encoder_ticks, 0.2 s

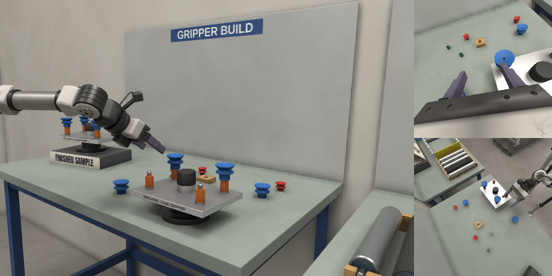R joints -68 101 80 129 124 67 -71, 781 0 162, 80 -4 -59, -4 -100 0, 76. Torso joints 576. Base. Camera 167 -689 335, 77 61 -16, 62 -78 2
1278,3199,2956,3518,3461,2807,1244,76,576,0,0,2048

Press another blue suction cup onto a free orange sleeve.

1201,3181,2987,3552,3488,2802,1235,76,574,0,0,2048
